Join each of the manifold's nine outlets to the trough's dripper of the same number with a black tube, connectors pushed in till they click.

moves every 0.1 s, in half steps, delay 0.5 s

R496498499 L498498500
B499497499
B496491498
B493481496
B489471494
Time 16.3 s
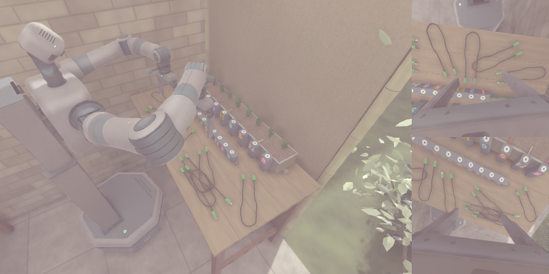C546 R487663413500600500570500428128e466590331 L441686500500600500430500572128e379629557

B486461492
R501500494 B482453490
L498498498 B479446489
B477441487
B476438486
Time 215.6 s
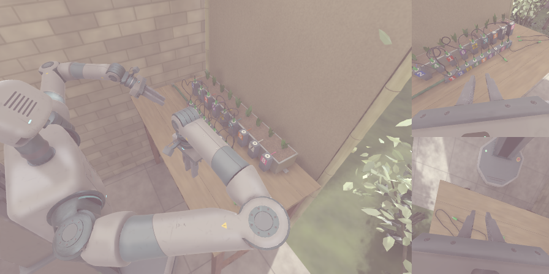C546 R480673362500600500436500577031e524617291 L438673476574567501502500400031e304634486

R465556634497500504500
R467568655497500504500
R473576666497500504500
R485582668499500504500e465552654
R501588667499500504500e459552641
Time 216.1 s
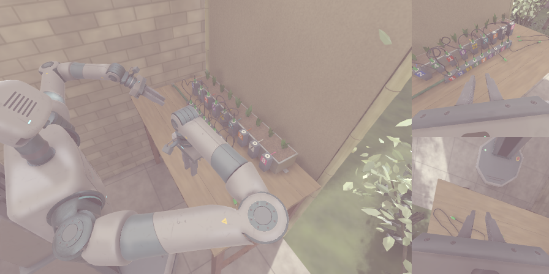C546 R478676368499600499436500577031e524618300 L438673476574567501502500400031e304634486

R521592663e456560628
R542594654500500502500e454564614
R564594638500500502500e453564601 Le504498501
R579582612500502502500
R586570583
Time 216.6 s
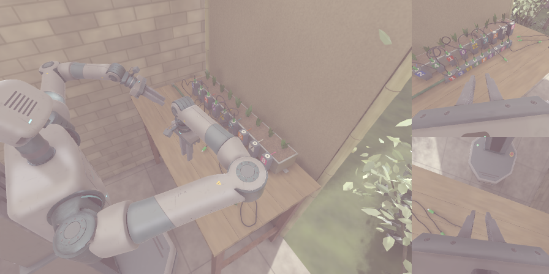C546 R473689398496600496436501577031e519627331 L438673476574567501502500400031e304634486

R576550553502500500500
R558532529502500500500
R534518513
hold
hold
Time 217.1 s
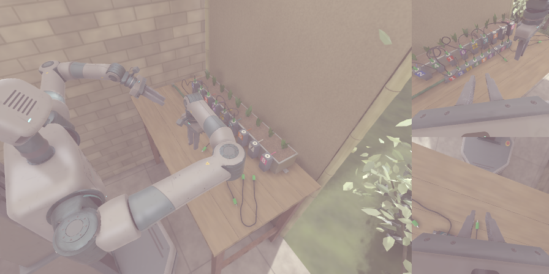C546 R481707426493600494436501577031e510638349 L438673476574567501502500400031e304634486

hold
R502498498
hold
hold
R504516501500492500500
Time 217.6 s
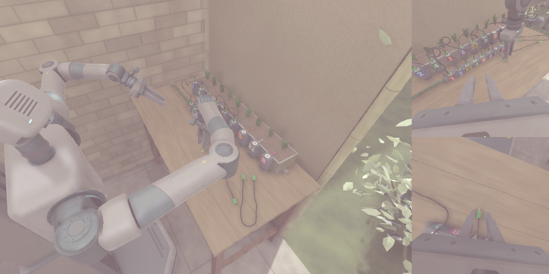C546 R490713432493600494436500577031e508640352 L438673476574567501502500400031e304634486

R509534506500488500500
R511550508500488500500
R513554508500492500500
R509544506
R507530503
R504516501
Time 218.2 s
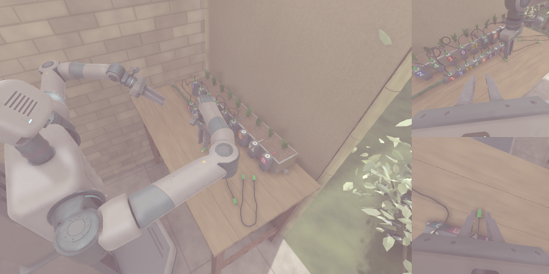C546 R491713432493600494435500576031e508642352 L438673476574567501502500400031e304634486

hold
hold
R500498498500500500488
hold
hold
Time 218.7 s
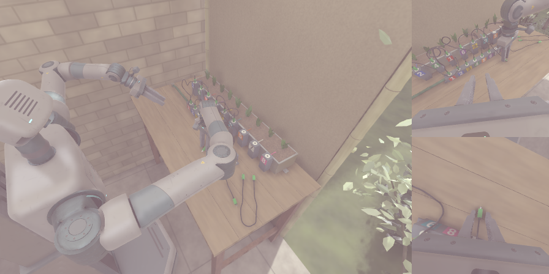C546 R493722434493600493431500573031e506646354 L438673476574567501502500400031e304634486

R498498498
R498498498502500498481
hold
hold
R500498498500500500500
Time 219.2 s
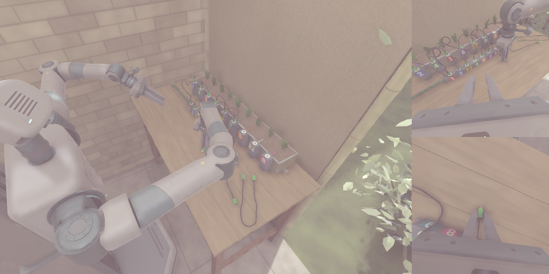C546 R493723434493600493431500573019e506647354 L438673476574567501502500400031e304634486

hold
hold
hold
R495490495
R489478494
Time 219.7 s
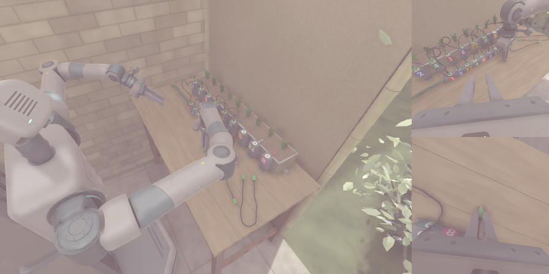C546 R493723434494600494431500573012e507646354 L438673476574567501502500400031e304634486

R479456490500498500500
R468432488500492500500
R458400486502482502500
R452372483502470502500
R456348484503458505500
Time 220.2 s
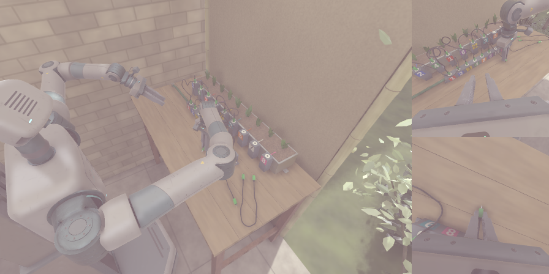C546 R492722434494600494431500573012e507646354 L438673476574567501502500400031e304634486

R464330485504448503500
R485320491503442505500
R507318495506440503500
R540326503514442503500
R573340512530442502500
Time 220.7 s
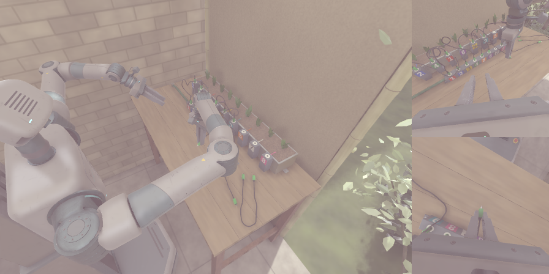C546 R485704432494600494422499563012e508635352 L438673476574567501502500400031e304634486

R610366521553444500500
R637396528576446498500
R659440534591450493500
R670480536600454490500
R668522535602464487500
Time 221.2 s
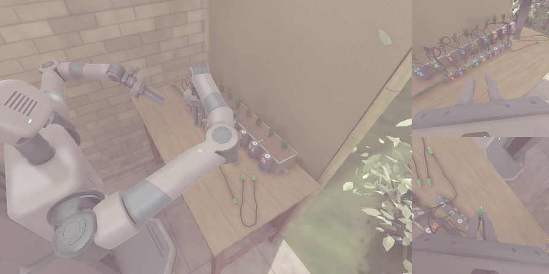C546 R488670432493600499404494529012e507618350 L438673476575567501502499400031e304634486

R661558532602476487500
R644588527593490491500
R625608519580498497500
R597616512557502500500
R572614505535504500500
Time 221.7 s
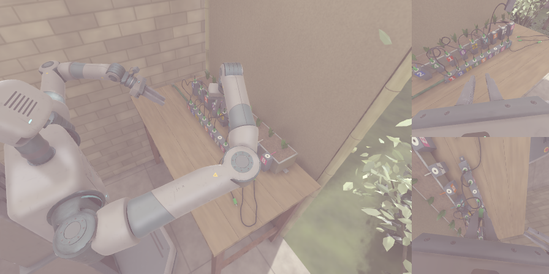C546 R516659440487586549401491490012e520628326 L438673476574567501502500400031e304634486

R550600503
R534582502
R520562502
R513542498
hold
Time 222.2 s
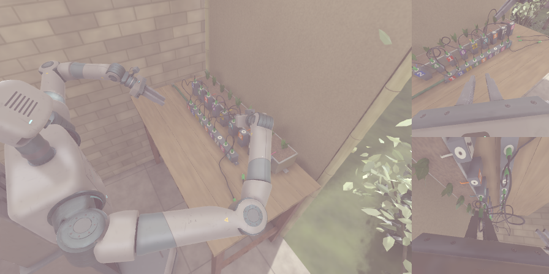C546 R540678445485553583401499483012e523661310 L438673476574567501502500400031e304634486

R503510496
hold
hold
hold
hold
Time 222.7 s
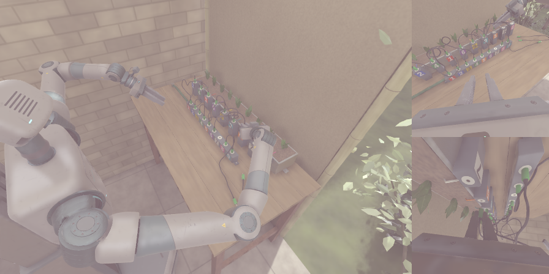C546 R544690445486551585401500484012e521669311 L438673476574567501502500400031e304634486

R501504496
R501510496
R501516496
R500518498500502500500
R498520498498508500500
R498524498496516499500
R499524496494522499500
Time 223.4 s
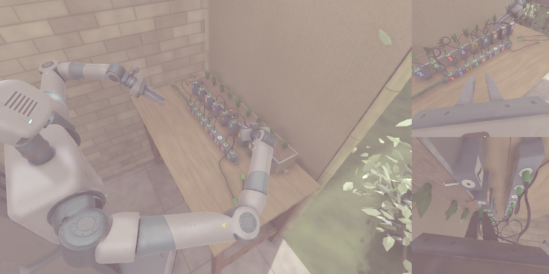C546 R545691445487551585401500484012e520670311 L438673476574567501502500400031e304634486

R499526496494522501500
R498524498496516501500
R496522497
hold
hold
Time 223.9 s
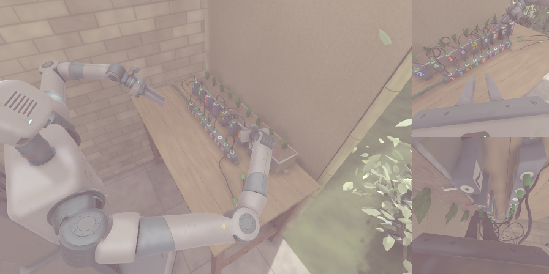C546 R545694445491552585401500489012e520670309 L438673476575567501502500400031e304634486

hold
hold
R496530497493502503500
R496538497491506502500
R494546497489512502500
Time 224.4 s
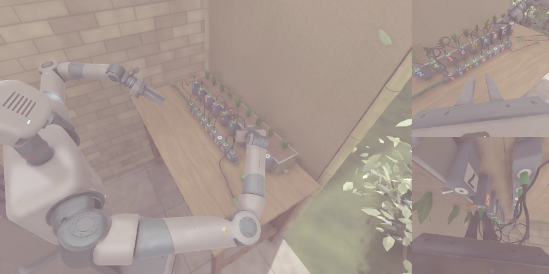C546 R545695445499552586400501498012e521670307 L438673476575567501502500400031e304634486

R497554495487518504500
R497558495487524504500
R497552495487526504500
R497552495487528504500
R499554496489526506500
R499554496489520506500
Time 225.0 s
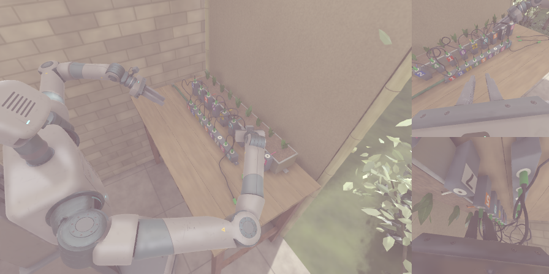C546 R545696445504552585400501504012e521670306 L438673476575567501502500400031e304634486

hold
hold
hold
hold
hold
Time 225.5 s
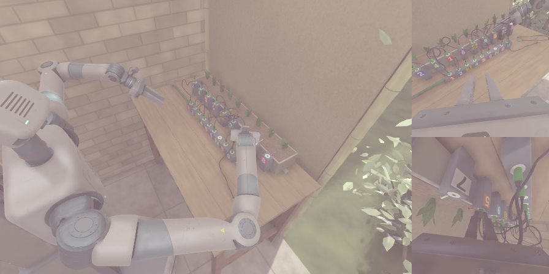C546 R546696445518552583402501520012e520672306 L438673476575567501502500400031e304634486

R496538497491500504500e501496506
R498524498493500503500
R498508498496500501500
R498496498500500500518
R498492498
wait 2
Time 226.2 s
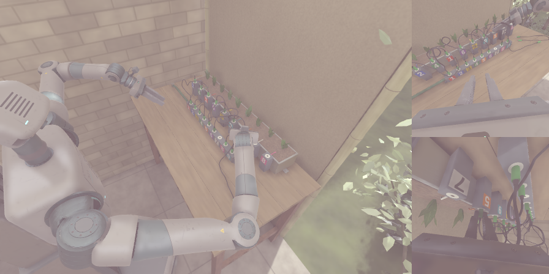C546 R546696445519552583403500522012e521671306 L438673476575567501502500400031e304634486

R497492493
R494488487
R489480473
R480460443
R476446412498500500500
